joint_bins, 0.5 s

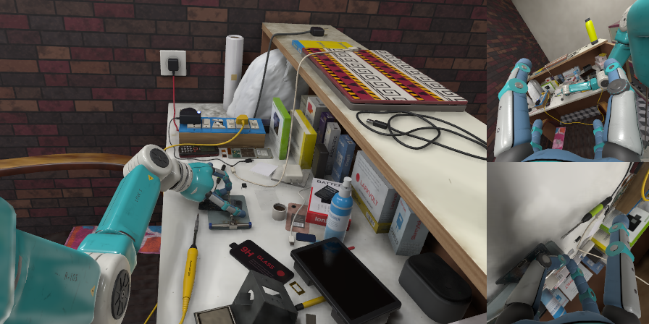R joints 32 10 18 64 -46 -61 75, 586 -539 28, 41 -74 -53, 4 -56 83, 0, tips 0 -5 121, 83 0 119, 0 4 122, -78 0 120. L joints 35 41 -13 135 -83 50 -86, 335 65 397, 8 -99 -7, -95 -10 31, 126, tips 0 73 123, 73 0 123, 0 -73 123, -73 0 123. Torso joints 432. Camera -131 -443 528, 85 -16 -51, -14 -99 7

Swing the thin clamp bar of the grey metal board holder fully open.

121 126 129 139 127 137 137 0 128 128 128 128 128 128 128 128 128 127 128 127 128 128 128 128 128 128 128 255 128 128 128 128 128 128 128 128 128 128 128 128 128
